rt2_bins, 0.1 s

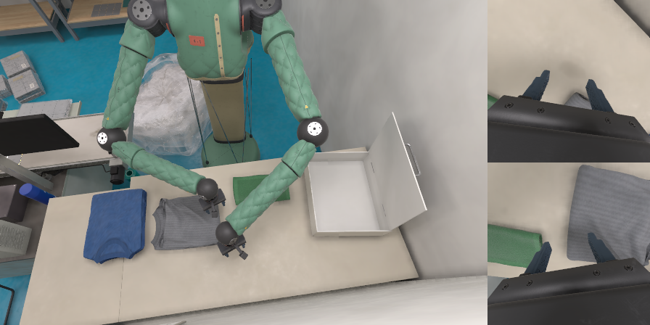R 752 0 153, 6 3 -100, 47 -89 0, 70. L 945 93 144, 15 9 -98, 47 -88 -1, 70. Base. Camera 1114 163 1313, -46 -2 -89, 1 100 -3

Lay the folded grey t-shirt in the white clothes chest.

0 128 128 128 128 128 128 93 128 128 128 128 128 128 93 128 128 125
